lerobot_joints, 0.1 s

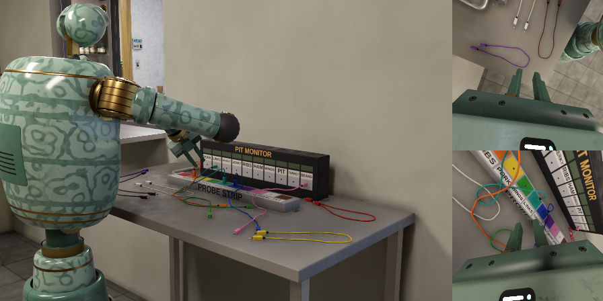R joints 78 29 -87 121 76 -121 64, 486 -92 956, 61 -7 -79, 71 -39 59, 23. L joints 120 89 -98 120 145 -109 -8, 367 367 1083, 6 -29 -96, -98 -22 0, 23. Torso joints 328. Base. Camera -720 -1398 1311, 71 68 -18, 70 -72 0
{"right_j1.pos": 78.3, "right_j2.pos": 28.6, "right_j3.pos": -87.4, "right_j4.pos": 121.1, "right_j5.pos": 75.6, "right_j6.pos": -120.6, "right_j7.pos": 64.0, "right_grip.pos": 21, "left_j1.pos": 119.8, "left_j2.pos": 88.6, "left_j3.pos": -97.9, "left_j4.pos": 120.3, "left_j5.pos": 145.2, "left_j6.pos": -109.4, "left_j7.pos": -8.0, "left_grip.pos": 21, "t1.pos": 327.7, "forward.pos": 0.0, "left.pos": 0.0, "turn_left.pos": 0.0}

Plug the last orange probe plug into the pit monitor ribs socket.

{"right_j1.pos": 77.9, "right_j2.pos": 30.6, "right_j3.pos": -86.4, "right_j4.pos": 122.2, "right_j5.pos": 78.5, "right_j6.pos": -122.9, "right_j7.pos": 73.6, "right_grip.pos": 21, "left_j1.pos": 119.8, "left_j2.pos": 88.6, "left_j3.pos": -97.9, "left_j4.pos": 120.4, "left_j5.pos": 145.1, "left_j6.pos": -109.4, "left_j7.pos": -8.0, "left_grip.pos": 21, "t1.pos": 327.7, "forward.pos": 0.0, "left.pos": 0.0, "turn_left.pos": 0.0}
